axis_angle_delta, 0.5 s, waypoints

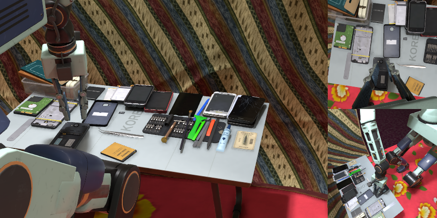R 459 65 59, 19 4 -98, 39 -92 3, 27. Camera -516 -461 644, 84 26 -48, 28 -96 -2

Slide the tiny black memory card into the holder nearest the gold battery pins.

position: 5.7 -3.9 0.8; rotation: 0.28 -0.17 0.95 34.8
